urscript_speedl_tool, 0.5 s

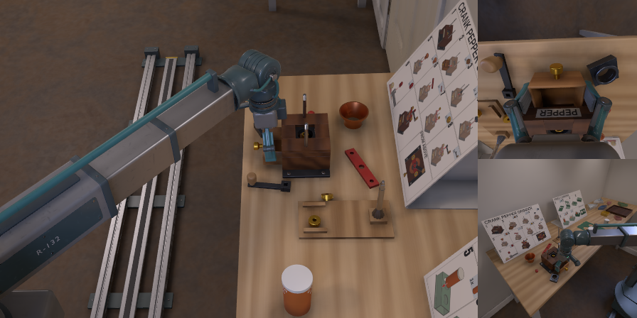R 2 1061 1038, 8 100 0, 3 0 100, 83. Camera 1096, -5 73 68, 100 7 0

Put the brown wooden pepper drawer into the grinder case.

speedl(in_tool([-0.008, -0.001, 0.002, 0.00, 0.01, 0.00]), a=5)
rq_move(1)
